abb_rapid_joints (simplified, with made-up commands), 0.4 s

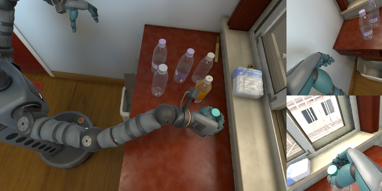R joints 114 55 -85 37 -122 54 -91, 608 -588 1030, 84 6 -54, 7 -100 -1, 22, tips 15 24 125, 22 62 126, 4 62 126, -12 65 121, -28 57 109. L joints 139 18 -91 75 -80 95 -123, 447 30 1063, 0 0 -100, -100 0 0, 91, tips 15 6 124, 21 -99 126, 4 -101 125, -12 -100 122, -28 -100 104. Torso joints 506. Camera 258 -583 1609, 29 32 -90, 79 -62 3
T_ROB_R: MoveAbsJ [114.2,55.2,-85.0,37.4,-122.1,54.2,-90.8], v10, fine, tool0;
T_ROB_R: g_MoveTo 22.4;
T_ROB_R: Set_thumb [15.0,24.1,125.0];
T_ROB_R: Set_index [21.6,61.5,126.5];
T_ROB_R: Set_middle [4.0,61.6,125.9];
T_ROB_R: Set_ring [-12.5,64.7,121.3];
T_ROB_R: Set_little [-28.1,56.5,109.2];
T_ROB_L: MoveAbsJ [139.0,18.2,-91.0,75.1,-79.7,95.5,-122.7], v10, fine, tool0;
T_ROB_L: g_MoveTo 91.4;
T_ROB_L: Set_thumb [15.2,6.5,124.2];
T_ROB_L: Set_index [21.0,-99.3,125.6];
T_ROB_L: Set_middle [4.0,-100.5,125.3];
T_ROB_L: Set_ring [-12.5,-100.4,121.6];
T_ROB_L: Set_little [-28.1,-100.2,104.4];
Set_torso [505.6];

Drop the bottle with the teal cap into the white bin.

T_ROB_R: MoveAbsJ [123.6,63.3,-85.5,59.0,-122.3,68.0,-87.3], v300, fine, tool0;
T_ROB_R: g_MoveTo 6.7;
T_ROB_R: Set_thumb [16.8,44.8,119.1];
T_ROB_R: Set_index [20.2,48.7,122.0];
T_ROB_R: Set_middle [4.1,55.2,123.0];
T_ROB_R: Set_ring [-12.4,63.1,120.9];
T_ROB_R: Set_little [-28.0,57.2,109.2];
T_ROB_L: MoveAbsJ [131.2,20.3,-94.6,79.4,-86.3,86.7,-120.1], v200, fine, tool0;
T_ROB_L: g_MoveTo 53.6;
T_ROB_L: Set_thumb [15.3,-14.7,124.3];
T_ROB_L: Set_index [21.0,-79.9,125.5];
T_ROB_L: Set_middle [4.1,-80.4,125.3];
T_ROB_L: Set_ring [-12.5,-80.5,121.6];
T_ROB_L: Set_little [-27.5,-86.6,109.4];
